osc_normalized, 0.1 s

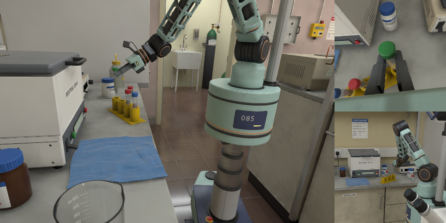R 214 -606 145, 31 -78 -54, -93 -36 -1, 15. Camera 1068 -390 311, -94 1 -34, -1 100 4

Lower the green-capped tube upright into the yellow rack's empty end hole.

[0.000, 0.000, 0.000, 0.000, 0.000, 0.000, 0.77]
